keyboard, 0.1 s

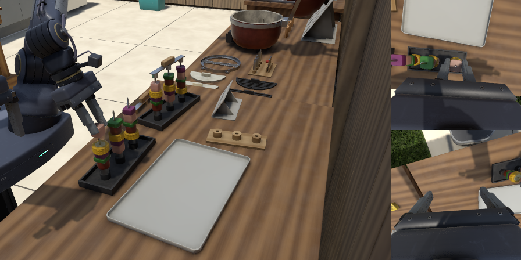R -375 375 541, 0 100 0, 48 0 88, 110. L -238 458 741, 39 91 -15, -35 0 -94, 27. Base. Camera 627, 0 54 84, 100 0 0

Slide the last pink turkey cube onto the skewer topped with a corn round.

L> f5 x2
